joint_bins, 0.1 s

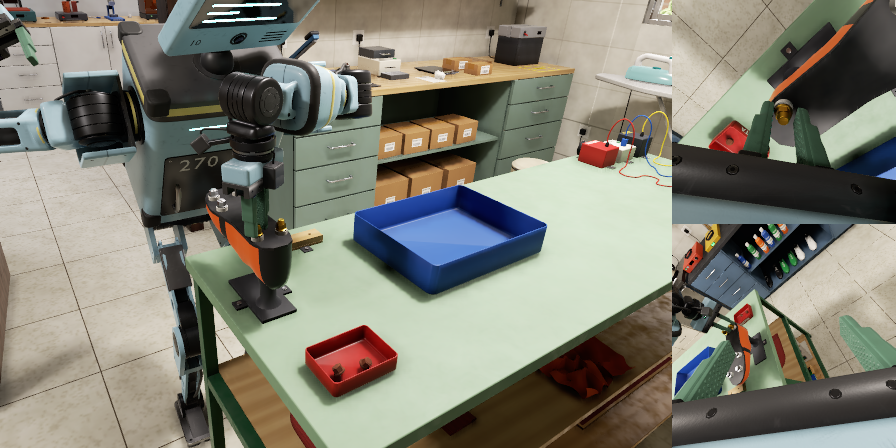R joints 150 114 -28 137 -53 100 60, 202 -403 1181, 86 8 -51, -16 -90 -40, 110. L joints 137 -8 -88 57 -78 98 -77, 540 -93 976, 0 0 -100, -59 81 0, 23. Torso joints 322. Base. Camera 1220 -382 1354, -75 49 -45, 53 85 4

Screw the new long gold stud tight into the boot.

128 128 128 128 128 128 128 255 129 128 126 129 129 126 171 53 128 128 128 128
